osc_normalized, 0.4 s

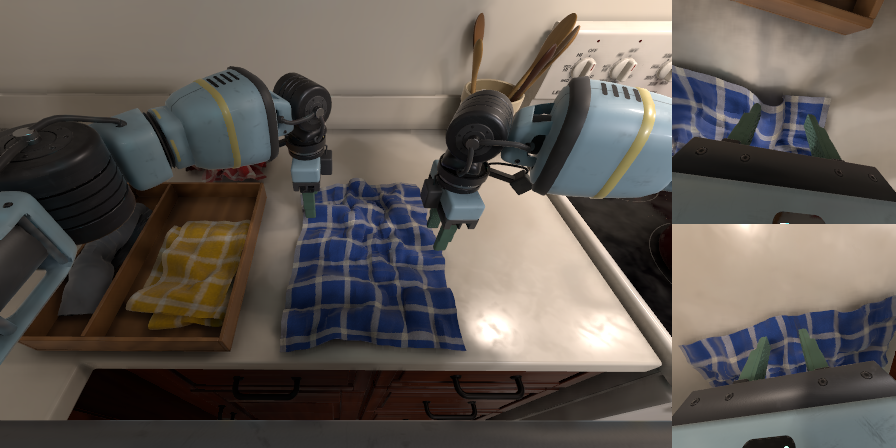R 492 -182 970, -1 0 -100, -100 -1 1, 41. L 595 51 952, -1 -1 -100, 100 0 -1, 60. Base. Head 0 49. Camera 159 0 1373, 66 0 -75, 0 -100 0

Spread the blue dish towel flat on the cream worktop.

[0.000, 0.000, 0.000, 0.000, 0.000, 0.000, 0.25, -0.001, -0.005, -0.140, 0.000, 0.000, 0.000, -0.10, 0.000, 0.000, 0.000, 0.000, 0.000]
